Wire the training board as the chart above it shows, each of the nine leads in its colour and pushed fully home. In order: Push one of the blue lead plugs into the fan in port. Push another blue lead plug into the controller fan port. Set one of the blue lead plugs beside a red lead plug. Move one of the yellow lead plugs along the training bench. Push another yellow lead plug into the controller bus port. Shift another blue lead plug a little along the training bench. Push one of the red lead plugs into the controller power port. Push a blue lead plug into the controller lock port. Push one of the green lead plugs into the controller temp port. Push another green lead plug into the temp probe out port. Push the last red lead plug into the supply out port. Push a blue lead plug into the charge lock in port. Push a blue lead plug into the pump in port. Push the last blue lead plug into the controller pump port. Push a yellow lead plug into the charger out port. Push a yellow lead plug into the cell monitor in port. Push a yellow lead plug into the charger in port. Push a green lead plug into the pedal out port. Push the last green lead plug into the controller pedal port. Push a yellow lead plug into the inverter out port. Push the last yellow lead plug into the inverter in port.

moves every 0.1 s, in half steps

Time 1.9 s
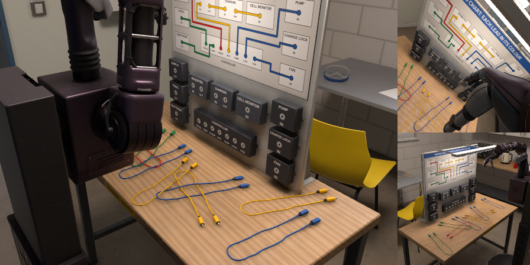C527 R462552523500600500578500563081t513490603i518589604m503590605r489590602l476588586e473513447

hold
Rm500499500
Ri498500500m500484499r500491501l500498501
Ri496500500m500463488r500464495l502480506
Ri496500500m501453468r502447473l505455497
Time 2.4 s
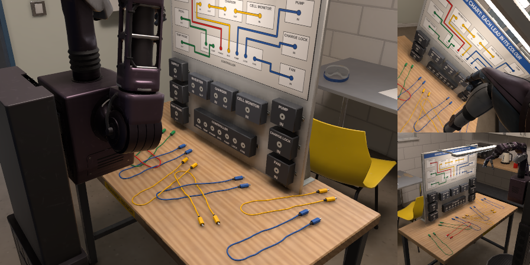C527 R462552523500600500578500563073t513490603i515589604m503561599r489564601l478575591e473513447

Ri497500500m502466463r502458456l506449473
Rr502481463l503469461
Rl501491471
Rm500499495l500500487
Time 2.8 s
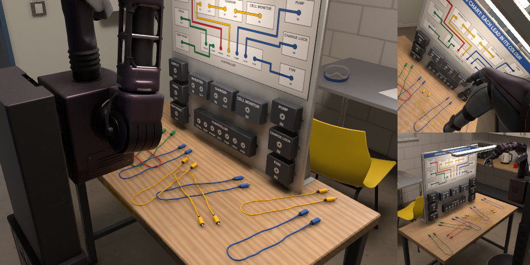C527 R462552523500600500578500563061t513489603i513589604m505537566r491533559l482533554e473513447

Rt500501500i500499500m500500496r500501496l501500495
Rt500512501i500489501
Rt500515501i500485501
Rt500514501i500485501
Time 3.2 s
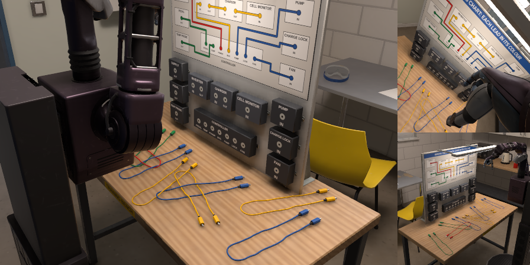C527 R462552523500600500578500563042t513502605i513576605m505537563r491534555l482533550e473513447

Rt500512500i500487500
Rt500513500i500488500
Rt500512500i500489500
Rt500509500i500495500
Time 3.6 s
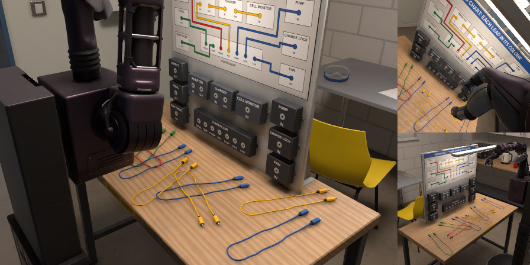C527 R462552523500600500578500563020t513516605i513561605m505537563r491534555l482532550e473513447

Rt500502500i500496500
Rt500503500
Rt500507498i500491498m500500499r500500499l500500499
Rt500502500i500498500m501500500r500499500l500501500
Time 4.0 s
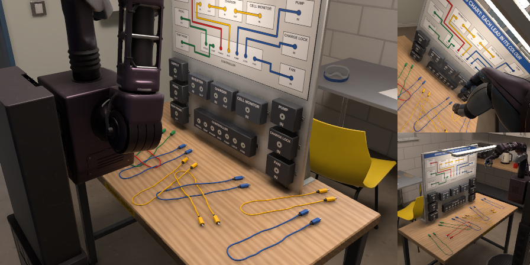C527 R462552523500600500578500563011t513522604i513555605m505537562r492534555l482533550e473513447

Ri500501500m500500501r500500501
Rm500500501l500500501
hold
hold
Rr500500499 B500501500
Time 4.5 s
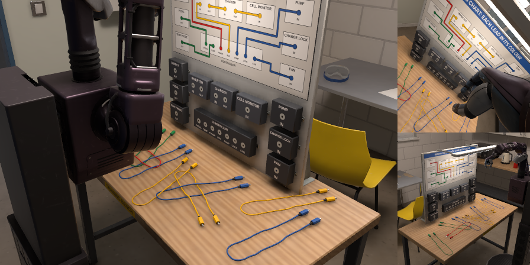C527 R462552523500600500578500563015t513520605i513558605m505537563r492534556l482533550e473513447

B498507497
B496517491
B493528485
B490539479
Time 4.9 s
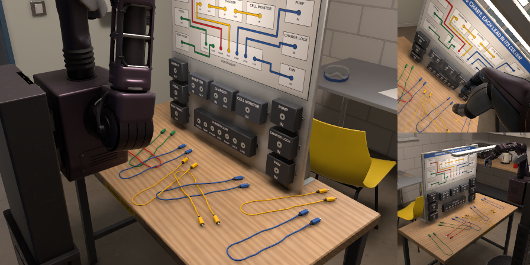C527 R459552526500600500579500561015t513520605i513558605m505537563r492534555l482533550e468513450

R492500507 B488548475
B487555471
B486560468
B485563466
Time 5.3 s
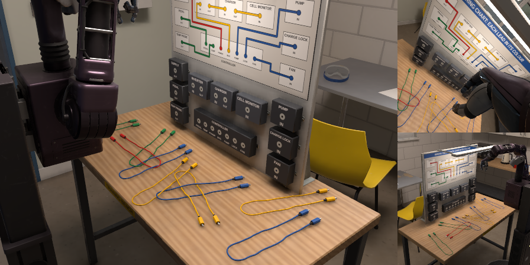C527 R445552540500600500585500553015t513520605i513558605m505537563r492534555l482533550e449513461

B485565466
B485565467
B485561468
B487555470
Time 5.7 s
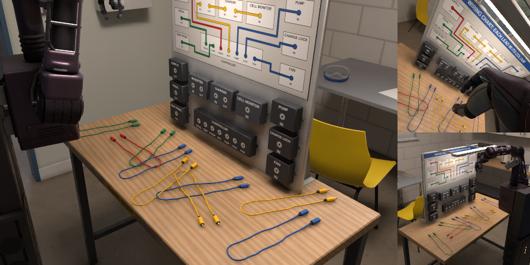C527 R433552554500600500589500545015t513520605i513558605m505537563r492534555l482533550e429513476

B489548475
B490540479
B492530484
B495519490
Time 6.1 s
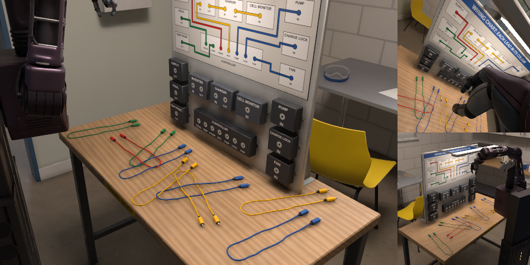C527 R425552566500600500592500539015t513520605i513558605m505537563r492534555l482533550e416513487

hold
hold
hold
hold
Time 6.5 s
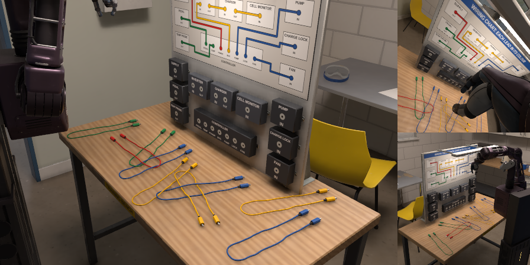C527 R426552565500600500592500539015t513520605i513558605m505537563r492534555l482533550e415513489

hold
hold
hold
hold
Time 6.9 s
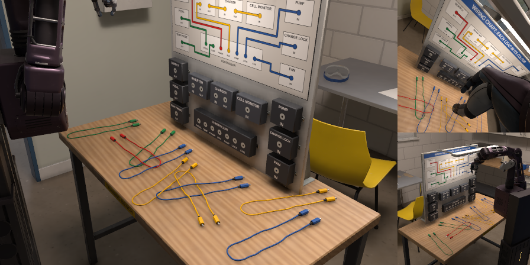C527 R425552566500600500592500539015t513520605i513558605m505537563r492534555l482533550e415513489

hold
hold
hold
R517520493503508503500
R536542482506514505500e534502483
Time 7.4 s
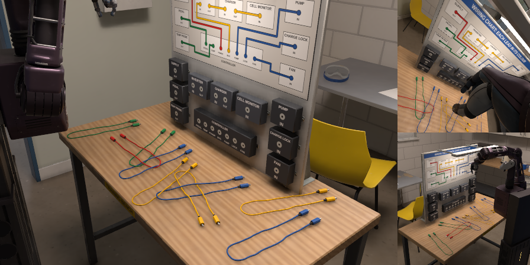C527 R426553565499600501593500537015t513520605i513558605m505537563r492534555l482533550e416513488

R556564472509522508500e550506474
R567576467511526509500
R570582463513530508500
R570582463513530507500e557514474
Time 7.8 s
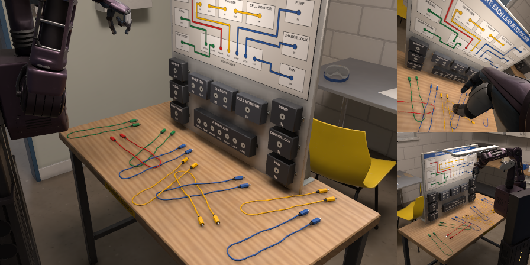C527 R439567559495599509598503521015t513520605i513558605m505537563r492534555l482533550e425514483

R568582464513530507500e562520478
R570584463513530507500e573528479
R570584463514530506500e576534481
R570584463514530504500e576538483
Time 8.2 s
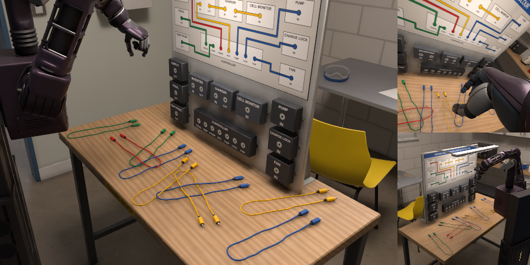C527 R452584552493598519600507502015t513520605i513558605m505537563r492534555l482533550e439519479

R568584464514530504500
R568584464513530502500
R568584462515532502500
R566582463515532502500
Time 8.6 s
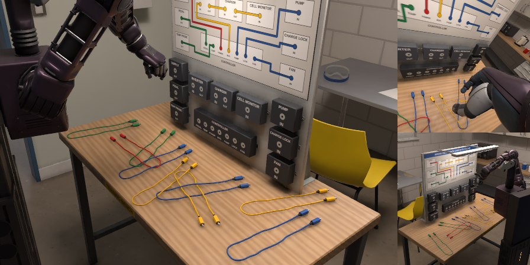C527 R467601545495595530598511482015t513520605i513558605m505537563r492534555l482533550e450526476

R566582463515532502500e554548492
R566582465515530500500e574572481
R566584465514532498500e580588473
R566584465514532498500e576598468
